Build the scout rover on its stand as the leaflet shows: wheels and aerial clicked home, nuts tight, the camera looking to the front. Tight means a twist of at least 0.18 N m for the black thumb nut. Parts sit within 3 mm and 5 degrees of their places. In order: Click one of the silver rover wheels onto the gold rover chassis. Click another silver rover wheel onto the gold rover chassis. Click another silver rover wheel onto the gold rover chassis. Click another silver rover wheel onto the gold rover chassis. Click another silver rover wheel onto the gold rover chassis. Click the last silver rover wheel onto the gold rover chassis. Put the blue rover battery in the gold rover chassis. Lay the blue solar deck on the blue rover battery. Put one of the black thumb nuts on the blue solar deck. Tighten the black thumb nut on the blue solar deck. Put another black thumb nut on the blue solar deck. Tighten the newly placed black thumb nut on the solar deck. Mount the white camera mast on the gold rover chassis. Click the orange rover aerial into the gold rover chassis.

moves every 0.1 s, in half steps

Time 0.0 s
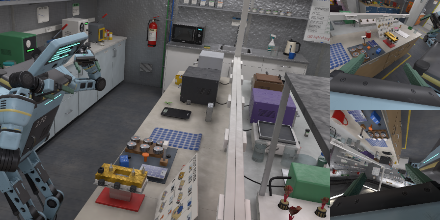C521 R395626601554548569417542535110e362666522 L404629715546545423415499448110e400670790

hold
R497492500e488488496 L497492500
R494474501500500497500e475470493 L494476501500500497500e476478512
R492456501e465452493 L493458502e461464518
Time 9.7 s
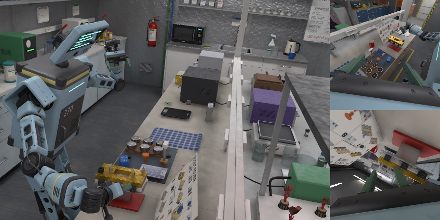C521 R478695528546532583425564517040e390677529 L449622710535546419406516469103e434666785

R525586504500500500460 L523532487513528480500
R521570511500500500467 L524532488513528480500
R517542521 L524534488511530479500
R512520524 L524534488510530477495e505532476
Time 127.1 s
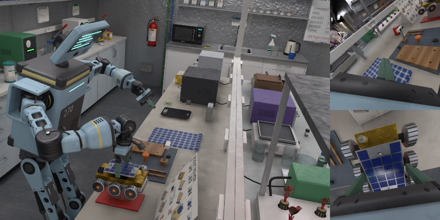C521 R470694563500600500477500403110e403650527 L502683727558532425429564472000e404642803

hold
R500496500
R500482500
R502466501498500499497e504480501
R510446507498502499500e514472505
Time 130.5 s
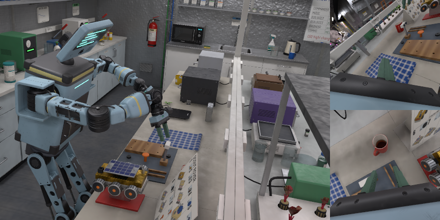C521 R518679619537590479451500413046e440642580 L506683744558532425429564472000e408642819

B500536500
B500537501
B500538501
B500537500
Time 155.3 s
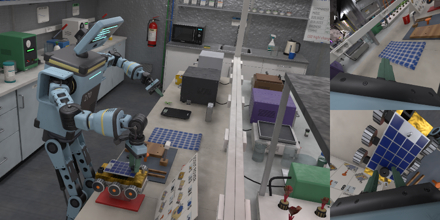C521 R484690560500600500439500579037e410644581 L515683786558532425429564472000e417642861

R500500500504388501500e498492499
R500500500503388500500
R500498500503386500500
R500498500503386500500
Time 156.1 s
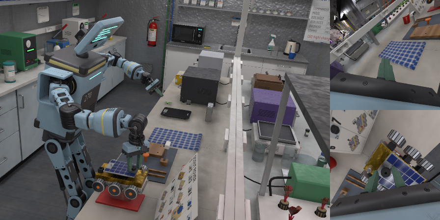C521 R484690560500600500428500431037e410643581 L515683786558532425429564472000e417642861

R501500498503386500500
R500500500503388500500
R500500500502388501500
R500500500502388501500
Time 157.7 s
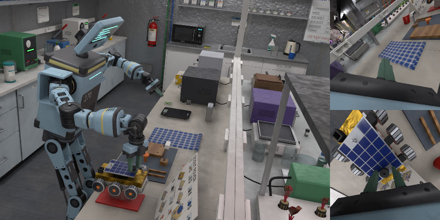C521 R484690560500600500558500582037e410642581 L515683786558532425429564472000e417642861

R500500500502432501500
hold
hold
R500500500500500500482
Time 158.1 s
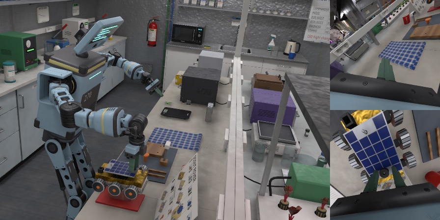C521 R484690560500600500540500592037e410641581 L515683786558532425429564472000e417642861

hold
hold
hold
R502500501500508500500
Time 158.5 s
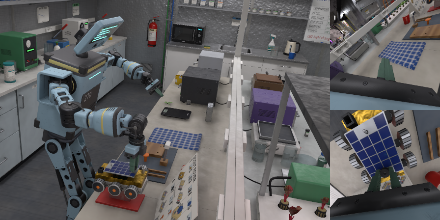C521 R484690560500600500540500592023e410641581 L515683786558532425429564472000e417642861

R502500501498546499495
R502500501498588499500
R500500503496610499500
R500500503496614499500e500498497
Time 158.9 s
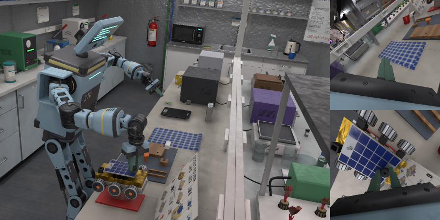C521 R484690560500600500587500550024e410642581 L515683786558532425429564472000e417642861

R502500504497614500500
R503500502497614500500
R503500502496614499500
R503500502494614501500e500498500
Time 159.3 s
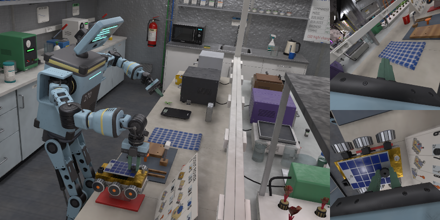C521 R484690560500600500595500469024e410642581 L515683786558532425429564472000e417642861

R503500502497614500500
R503500502497612500500
R503498502496612499500
R503498502496614499500e500498500
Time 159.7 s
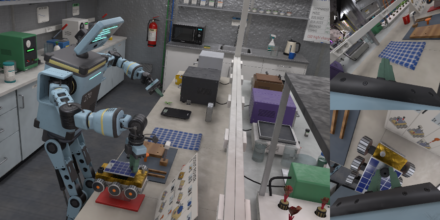C521 R484690560500600500541501409023e410643581 L515683786558532425429564472000e417642861

R503498502496616499500
R503498502496614499500
R503498502496614499500
R503498502496614499500e500498500
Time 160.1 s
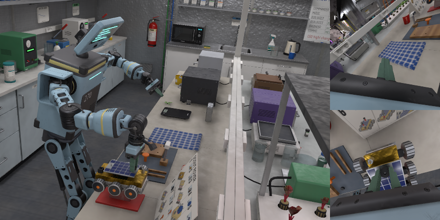C521 R484690560500600501460501409023e410643581 L515683786558532425429564472000e417642861

R503498502496614499500
R503498502494614501500
R503498502494614501500
R503498502494614501500e500498500
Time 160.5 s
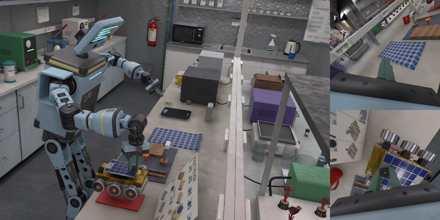C521 R484690560500600501405500469024e410644581 L515683786558532425429564472000e417642861

R502498501494614501500
R502498501496614499500
R502498501496614499500
R503498502496614499500e503498502
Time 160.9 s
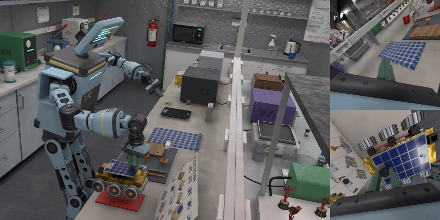C521 R484690560500600500413500550023e410644581 L515683786558532425429564472000e417642861

R503498502496612499500
R502498501497612500500
R502498501496612499500
R502498501496606499500e498498499
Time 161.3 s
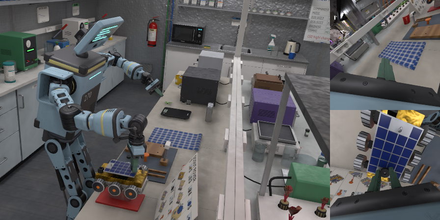C521 R484690560500600501478499598023e410644581 L515683786558532425429564472000e417642861

R502498501497568500500
hold
hold
hold
R502498501498500499514
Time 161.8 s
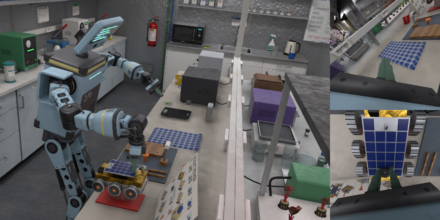C521 R484690560500600501498499600023e410644581 L515683786558532425429564472000e417642861

hold
hold
R500500500
R500500500500474500500
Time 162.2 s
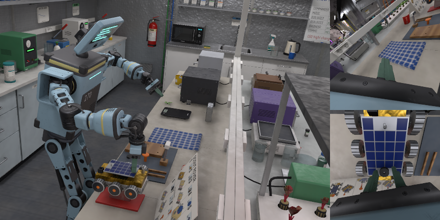C521 R484690560500600500498500600037e410644581 L515683786558532425429564472000e417642861

R500500500502430501500
R498500499502400501500
R500500500503390500500
R500500500503388500500
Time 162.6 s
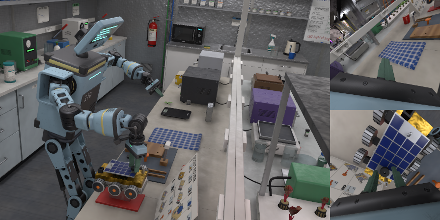C521 R484690560500600500439500579037e410644581 L515683786558532425429564472000e417642861

R500500500504388501500e498492499
R498500499503388502500
R500500500502388501500
R500498500503388500500
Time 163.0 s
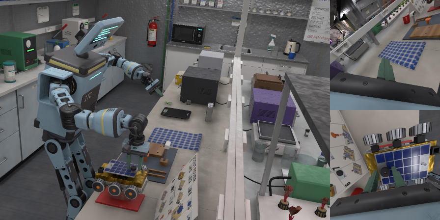C521 R484690560500600500400500508037e410643581 L515683786558532425429564472000e417642861

R500500500504388501500
R500500500504388501500
R500500500503388500500e498492499
R500500500503388500500
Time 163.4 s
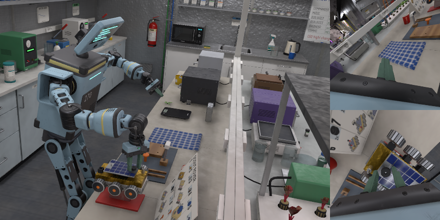C521 R484690560500600500427500432037e410643581 L515683786558532425429564472000e417642861

R500500500503388500500
R500502500502388501500
R500500500502388501500
R500500500504388501500
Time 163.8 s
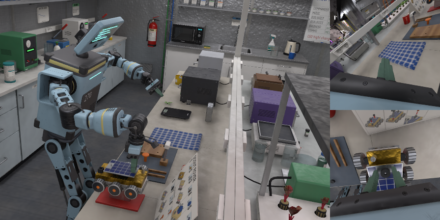C521 R484690560500600500500500400037e410643581 L515683786558532425429564472000e417642861

R500500500504388501500e500492500
R500500500503388500500
R500498500503388500500
R500500500502388501500
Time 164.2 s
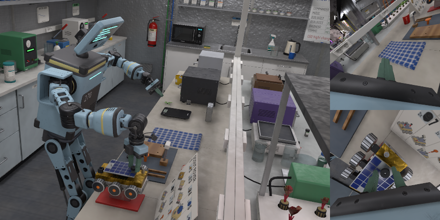C521 R484690560500600500574500433037e410642581 L515683786558532425429564472000e417642861

R500500500502388501500
R500500500503388500500
R500500500504388501500e497494500
R500500500504388501500
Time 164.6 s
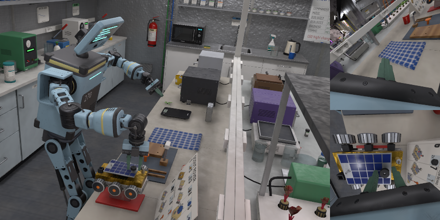C521 R484690560500600500600500509037e410642581 L515683786558532425429564472000e417642861

R500498500503388500500
R500500500503388500500
R500500500503388500500
R500502500502414501500
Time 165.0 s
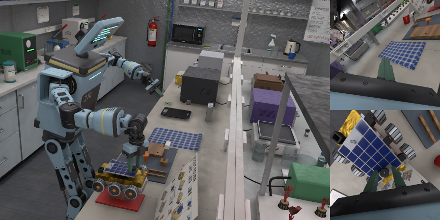C521 R484690560500600500560500580037e410642581 L515683786558532425429564472000e417642861

R500500500500458500500
R500500500500488500500
hold
R500500500500500500482
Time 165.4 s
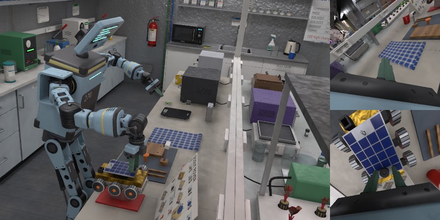C521 R484690560500600500544500590037e410642581 L515683786558532425429564472000e417642861

Re500492500
hold
hold
hold
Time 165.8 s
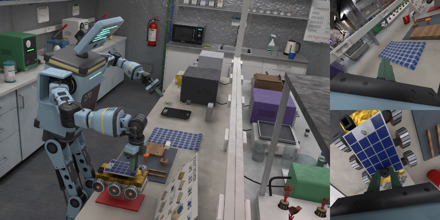C521 R484690560500600500544500590025e410641581 L515683786558532425429564472000e417642861

R502500501500500500493
R502500501500526500504
R502500501498570499500
R500500503498600499500
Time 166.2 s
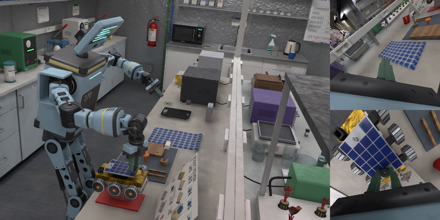C521 R484690560500600500571500571025e410642581 L515683786558532425429564472000e417642861

R500500503497612500500
R500500503497614500500e500498500
R503500502496614499500
R503500502494614501500
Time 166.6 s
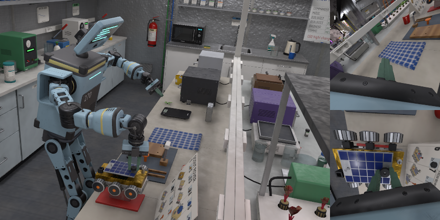C521 R484690560501600500600499495025e409642581 L515683786558532425429564472000e417642861

R503498502497614500500
R502498504497612500500e502498501
R503498502497612500500
R503498502497614500500
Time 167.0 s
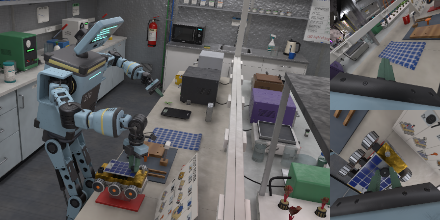C521 R484690560500600500564500423025e410642581 L515683786558532425429564472000e417642861

R503498502497614498500
R503498502497614498500e497498498
R503498502496614499500
R503498502496614499500
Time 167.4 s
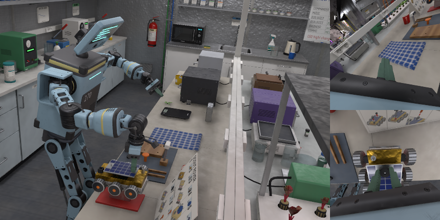C521 R484690560499600500486500401025e410642581 L515683786558532425429564472000e417642861

R503498502496614499500
R503498502496614499500e497498500
R503498502496614499500
R503498502496614499500
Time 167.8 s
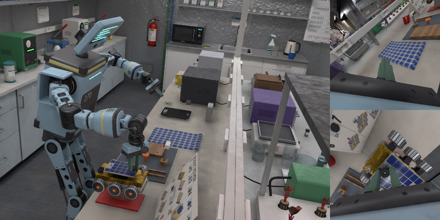C521 R484690560500600501417500444025e410643581 L515683786558532425429564472000e417642861

R503498502496614499500
R503498502496614499500e500498500
R503498502496614499500
R502498501497616500504
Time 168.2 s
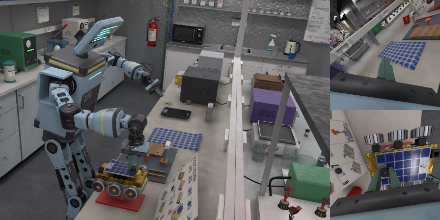C521 R484690560500600500403500523024e410643581 L515683786558532425429564472000e417642861

R502498501497616500500
R502498501497592500500
R502498501497548500500
hold
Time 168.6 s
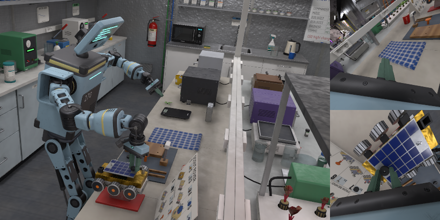C521 R484690560500600500426500568025e410644581 L515683786558532425429564472000e417642861

R497498500500504500504
hold
hold
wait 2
R497498500499544502500e500494500
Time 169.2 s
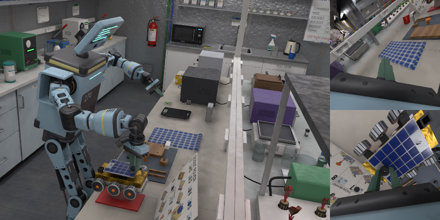C521 R484690560501600500427500568025e410644581 L515683786558532425429564472000e417642861

R497498500499588502500
R496498499497606500500
R496498502497600500504
R495500504500566500500
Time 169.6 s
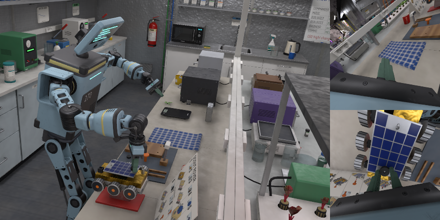C521 R484690560500600500485500599026e410644581 L515683786558532425429564472000e417642861

hold
R498500506502506501500
hold
hold
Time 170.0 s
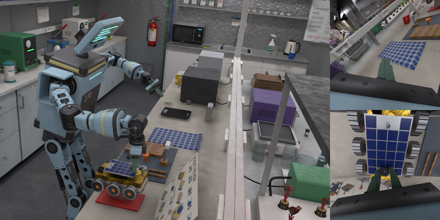C521 R484690559501600500497500600025e410645581 L515683786558532425429564472000e417642861

R498500506502500501514
hold
hold
hold
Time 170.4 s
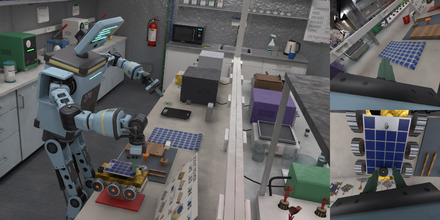C521 R484690560500600500496500600039e410645581 L515683786558532425429564472000e417642861

R498500499500494500500
R498500499502454501500e498492499
R500500500502412501500
R500498500503392500500
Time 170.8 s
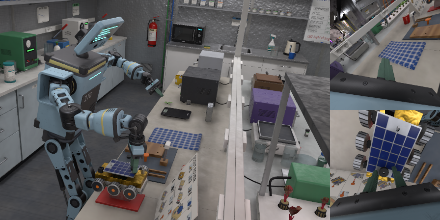C521 R484690560500600500464500593039e410644581 L515683786558532425429564472000e417642861

R500498500503388500500
R500500500504388501500
R500498500504394501500e502492501
R502482501503432500500
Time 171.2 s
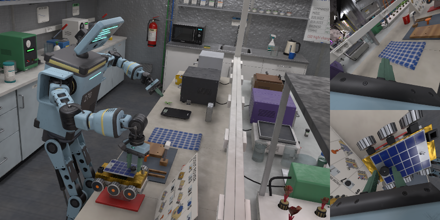C521 R484690560500600501408500538039e410643581 L515683786558532425429564472000e417642861

R499464504500474500500
R497466523498484499500
R494474544495474496500
R493494558494468495500
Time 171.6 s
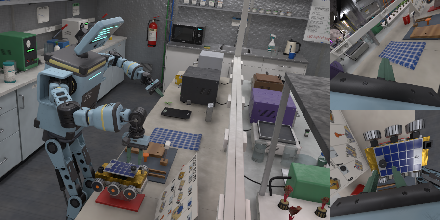C521 R483683565502600499402502518039e408641580 L515683786558532425429564472000e417642861

R493510562494464495500
R491516564495462496500
R491516564495462496503
R493516565494464495500
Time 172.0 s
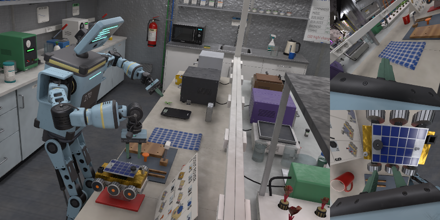C521 R481686579506600494401505491042e402643578 L515683786558532425429564472000e417642861

R493516565495464494500
R492516567495462496500
R492516567495462496500e492500497
R495518566495462496500
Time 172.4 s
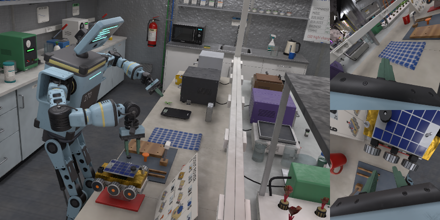C521 R479689593512599492407508463042e399644577 L515683786558532425429564472000e417642861

R493518565495464496500
R492518567494464495500
R492520567494462495500
R493522568495462496500
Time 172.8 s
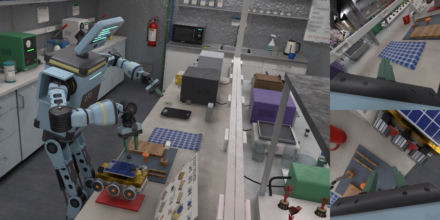C521 R478693608518598490421508439042e400646577 L515683786558532425429564472000e417642861

R493522568495462496503
R492524567494462495500
R492526567495464494500
R493526568495464494500e518508509
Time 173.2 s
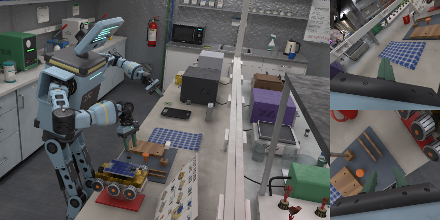C521 R476698622524597492442507419045e402649578 L515683786558532425429564472000e417642861

R493528568495462496500
R493530568495462496500
R491534568494462495500
R491532568494462495500
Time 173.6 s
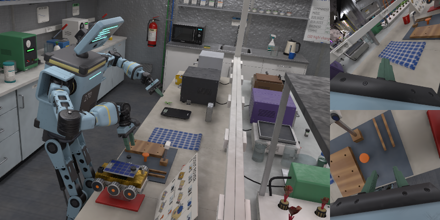C521 R474705637529595495467505406045e408652581 L515683786558532425429564472000e417642861

R491534568494464495500
R493534562494466495500
R493532555495470496500
R495530539497478498500e519512515
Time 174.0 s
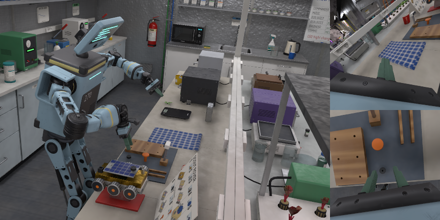C521 R472712650534594498491501400045e414657585 L515683786558532425429564472000e417642861

R497528523498488499500
R500522510500494500500
R498516503
hold
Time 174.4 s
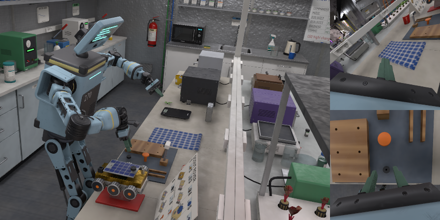C521 R472717654534594499498500400045e415659587 L515683786558532425429564472000e417642861

R500502500
hold
R500500500
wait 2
R500516500498500499500
R498534499
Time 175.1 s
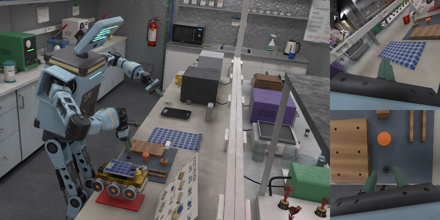C521 R472718653534594499497500400045e415660587 L515683786558532425429564472000e417642861

R498546499
R498544499
R500540500
R500532500
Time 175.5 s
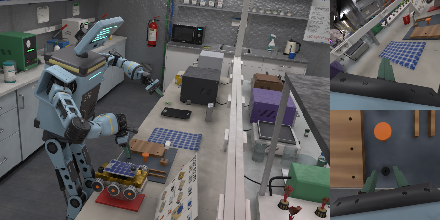C521 R472728653534594499497500400045e415664588 L515683786558532425429564472000e417642861

R498518499
R500506500
hold
R499500502500500500469
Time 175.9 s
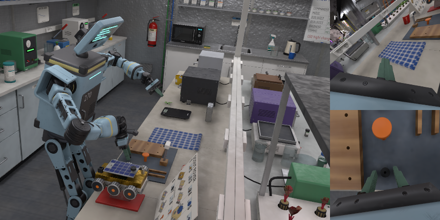C521 R472730653534594499497500400045e414665588 L515683786558532425429564472000e417642861

hold
R500500500
hold
hold
hold
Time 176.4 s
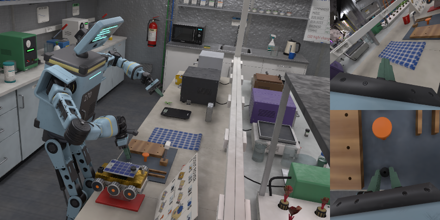C521 R472730653534594499497500400024e414665588 L515683786558532425429564472000e417642861

R500482500
R500460497
R499438484500504500500e497462485
R497426468502510501500
